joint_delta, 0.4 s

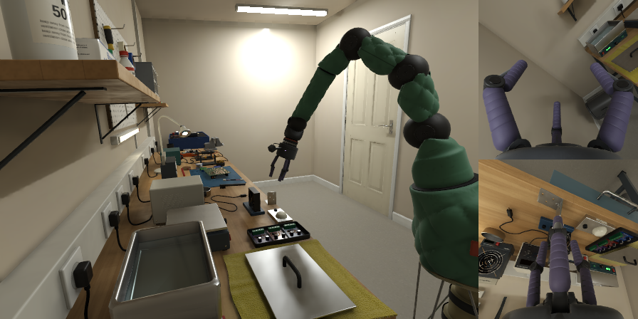R joints 101 -1 24 103 48 29 30, 17 -679 126, 26 -27 -93, -11 95 -30, 50. L joints -6 -22 34 119 106 43 21, 468 10 467, 61 -79 -7, -77 -56 -29, 102. Torso joints 274. Camera 975 -297 428, -84 -50 -21, -51 86 -4

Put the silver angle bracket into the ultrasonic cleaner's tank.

R490505494504467475523500
